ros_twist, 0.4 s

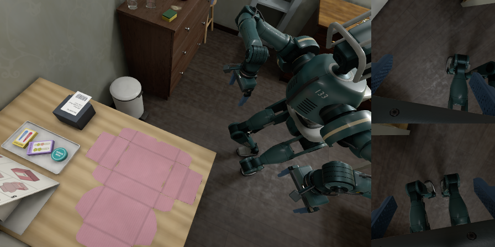R 412 -60 990, 0 0 -100, 0 -100 0, 110. L 367 377 982, 0 0 -100, 0 -100 0, 110. Base. Camera 821 407 1632, -20 -46 -86, -97 21 12

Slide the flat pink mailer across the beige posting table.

right_twist: {linear: {x: 0.000, y: 0.000, z: 0.000}, angular: {x: 0.00, y: 0.00, z: 0.00}}
right_gripper: {position: 0.110}
left_twist: {linear: {x: 0.000, y: 0.000, z: 0.000}, angular: {x: 0.00, y: 0.00, z: 0.00}}
left_gripper: {position: 0.110}
cmd_vel: {linear: {x: 0.071, y: -0.174}, angular: {z: 0.284}}
